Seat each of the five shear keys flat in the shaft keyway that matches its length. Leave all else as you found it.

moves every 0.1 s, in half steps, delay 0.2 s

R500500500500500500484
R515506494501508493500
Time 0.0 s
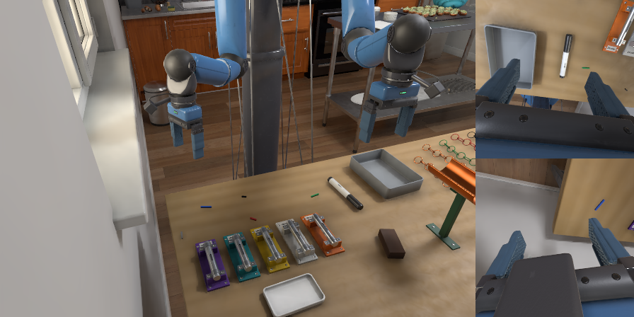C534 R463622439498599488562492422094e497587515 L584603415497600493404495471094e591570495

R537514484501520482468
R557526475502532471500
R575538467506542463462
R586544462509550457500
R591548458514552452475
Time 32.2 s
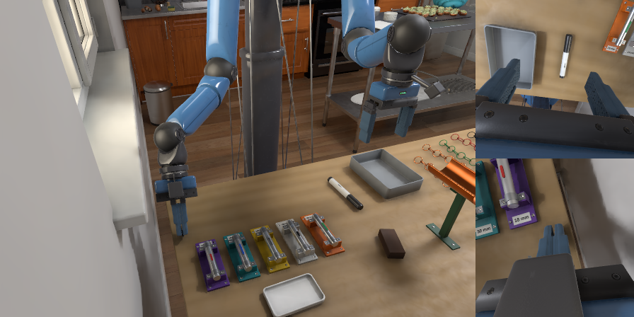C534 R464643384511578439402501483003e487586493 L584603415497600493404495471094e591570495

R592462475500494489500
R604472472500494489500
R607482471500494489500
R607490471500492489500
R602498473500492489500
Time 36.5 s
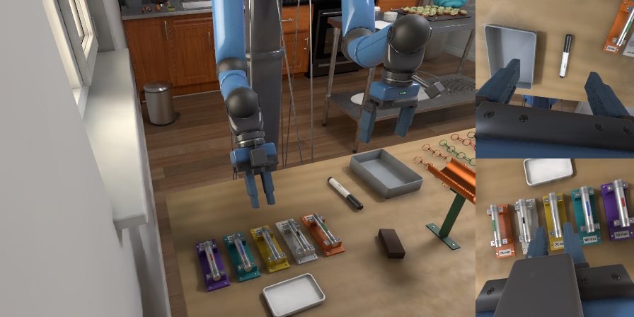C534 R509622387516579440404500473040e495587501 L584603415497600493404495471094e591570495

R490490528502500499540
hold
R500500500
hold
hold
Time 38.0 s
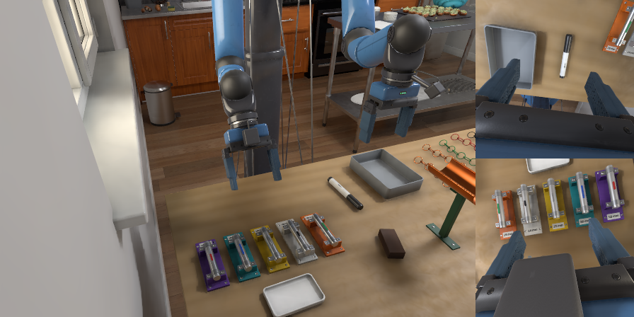C534 R507619394517579441404500473094e494588507 L584603415497600493404495471094e591570495

done
